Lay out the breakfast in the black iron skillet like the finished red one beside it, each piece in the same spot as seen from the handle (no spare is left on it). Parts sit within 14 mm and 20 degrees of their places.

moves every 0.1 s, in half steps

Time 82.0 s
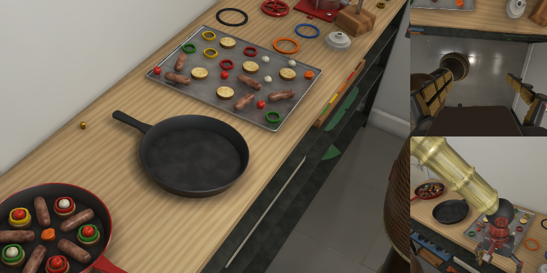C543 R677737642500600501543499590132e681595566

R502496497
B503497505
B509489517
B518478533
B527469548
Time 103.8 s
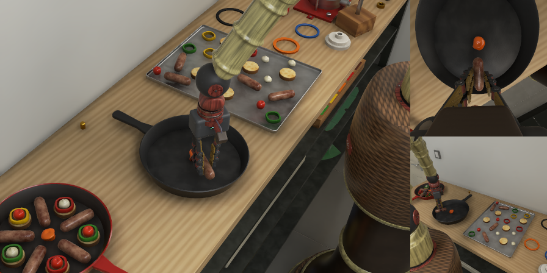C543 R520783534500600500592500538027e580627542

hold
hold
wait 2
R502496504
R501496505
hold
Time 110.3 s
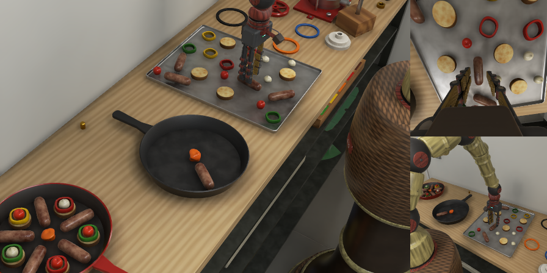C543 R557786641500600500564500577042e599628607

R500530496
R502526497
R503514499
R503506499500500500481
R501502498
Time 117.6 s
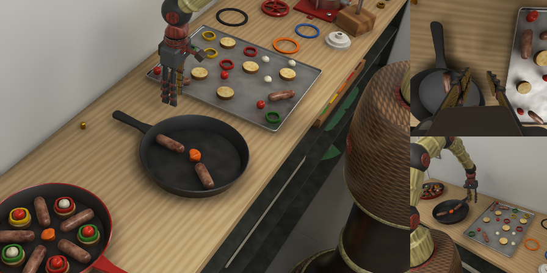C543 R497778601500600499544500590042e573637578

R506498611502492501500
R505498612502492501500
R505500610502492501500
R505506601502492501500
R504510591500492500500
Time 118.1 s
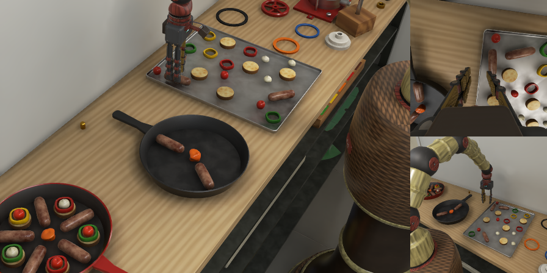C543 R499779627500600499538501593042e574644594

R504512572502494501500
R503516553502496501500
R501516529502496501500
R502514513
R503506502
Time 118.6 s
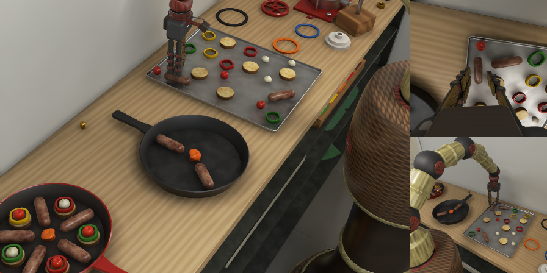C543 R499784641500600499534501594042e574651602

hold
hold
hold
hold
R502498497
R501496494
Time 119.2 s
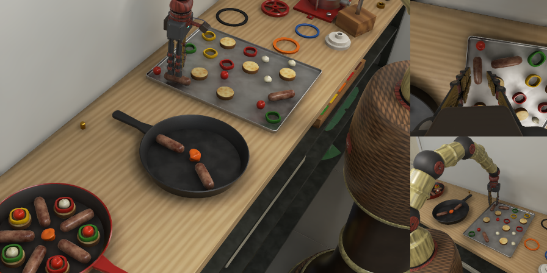C543 R499784641500600500534500594042e574651602

R501496494
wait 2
R504496498
R504498498
R503506495500502500500
R503516495
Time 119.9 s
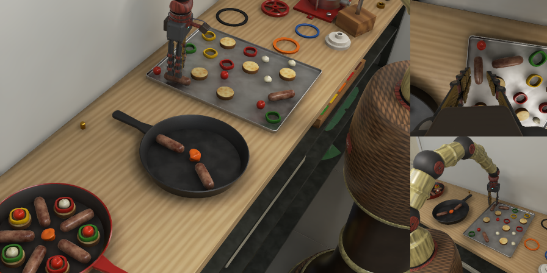C543 R499785640500600500534501594042e574651601

R503528495500502500500
R502528497502502501500
R504522498
R503510499500500500481
R503502499500500500500
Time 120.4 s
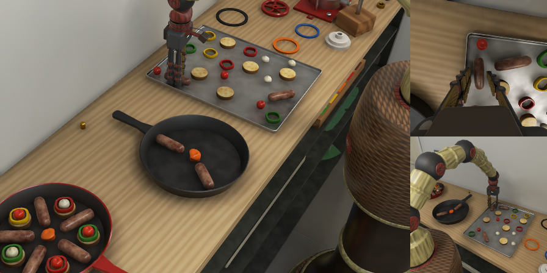C543 R499792640500600500536500593042e572656602

hold
hold
R502496497
hold
hold
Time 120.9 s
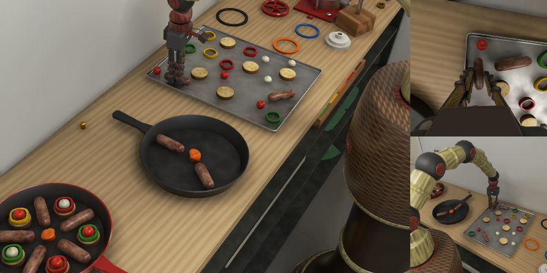C543 R499792640500600500536500593028e572656602

hold
hold
R503486499
R504474498
R502456497
R504442489500498500500
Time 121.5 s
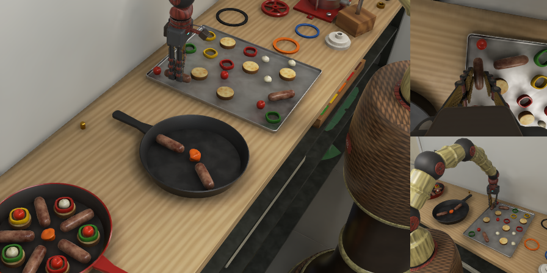C543 R499788640500600500536500593027e573653601

R515438463500494500500
R530444434500490500500
R538460413501488498500
R540474405499486497500
R542486402499486497500
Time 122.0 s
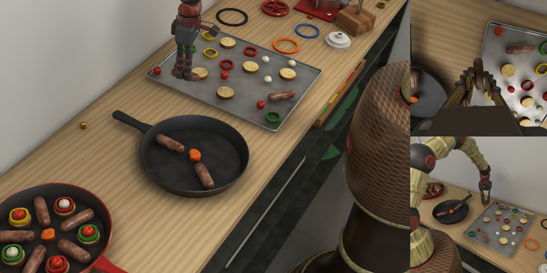C543 R505777625500600501528499596027e578636591

R542492402498486499500
R542494402498486499500
R542496402498488499500
R542496402498488499500
R545496401498486499500
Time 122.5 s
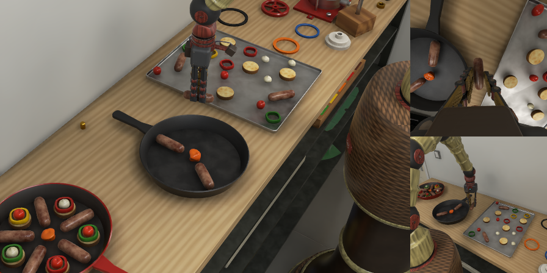C543 R515776599500600501516499599027e582626577

R544496403500486500500
R541496403500486500500
R541500403498486499500
R542502406498488499500
R539506414498488499500
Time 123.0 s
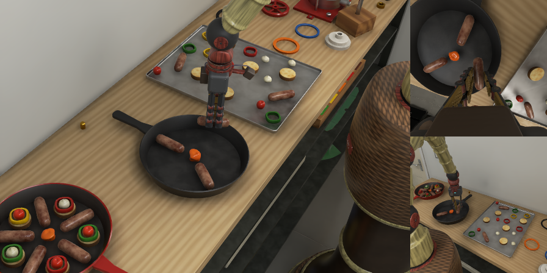C543 R527776570500600501502499600027e586620563

R533508424497488501500
R527514439497490501500
R521518457498494499500
R513516478498496499500
R506514490
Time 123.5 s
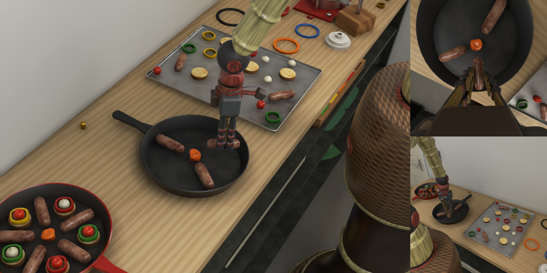C543 R533781555500600501494500600027e586621554

hold
R503500502
hold
hold
hold
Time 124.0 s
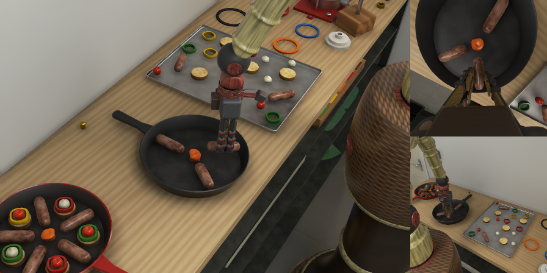C543 R533782554500600500494500600027e586622554

hold
hold
R501498505
hold
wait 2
R503502502
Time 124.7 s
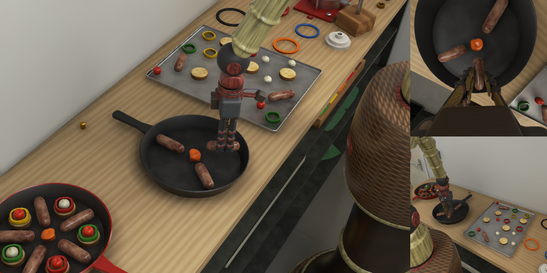C543 R533782555500600500494500600027e586622554

R502508501
R502518501
R503526499
R503530499
R502526501
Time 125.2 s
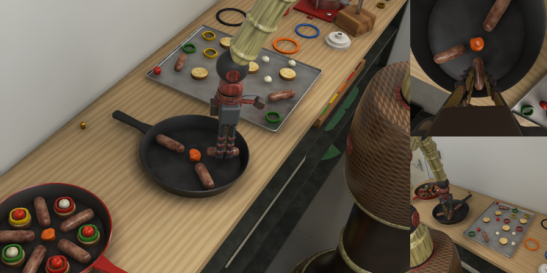C543 R533789554501600500494500600027e583627554

R501516503501498503500
R503510502499498502510
R503502502500500500500
R503498502
hold
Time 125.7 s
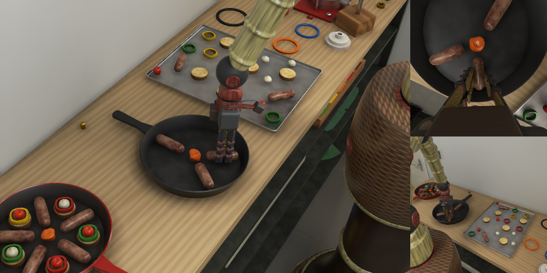C543 R533792554500600500494500600028e581629554

hold
hold
R501496503
R501488503
R502474504500500500504
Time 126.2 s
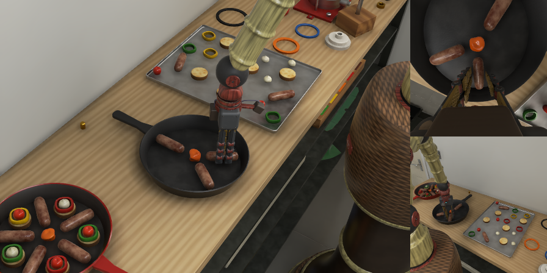C543 R533791554500600500494500600037e581629554

R506456506
R512444514500498500500
R528446542499494502500
R548458573498492499500
R559474589498490499500
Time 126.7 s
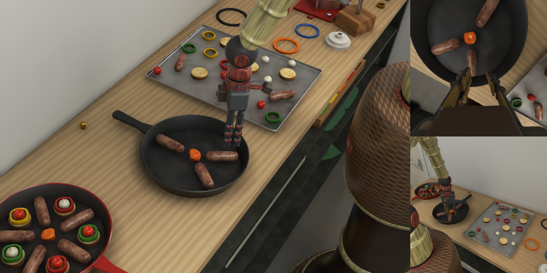C543 R539779563500600500490500599041e590618560

R560484591500490500500
R561492592501490498500
R562496591501490498500
R562498591503490499500
R562498591503490499500
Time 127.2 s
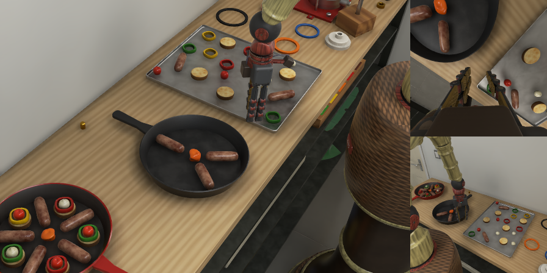C543 R554778585500600499482501598041e599614574

R561498592500490500500
R561498592500490500500
R561500592503490499500
R562504588503490499500
R559508581501492498500
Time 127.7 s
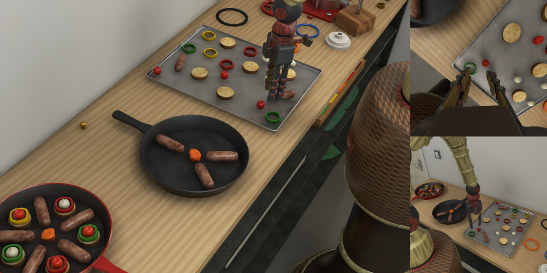C543 R572778612499600499472501596041e608613590

R551510575501492498500
R540514561503492499500
R530518543
R518520525503496499500
R510516511
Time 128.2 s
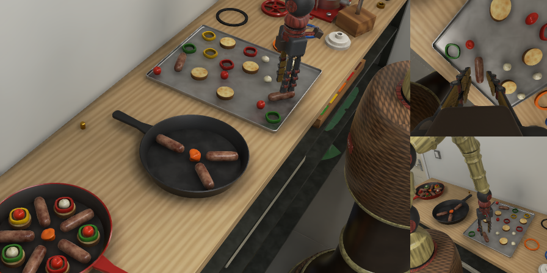C543 R581782626499600499467501594041e611617601

R505508503
hold
hold
hold
hold
hold
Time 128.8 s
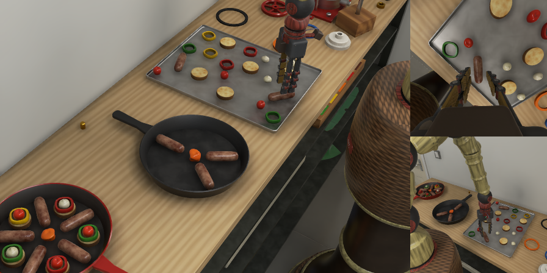C543 R582784627500600500466500594041e611618601

R501496494
hold
hold
hold
R501506498
R500518496
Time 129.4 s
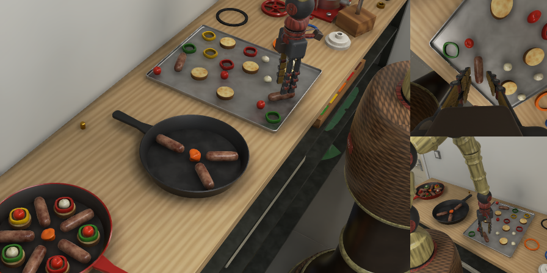C543 R582784626500600500466500594041e610618601

R500530496
R502536497
R502528497
R504516498500500500482
R501504498
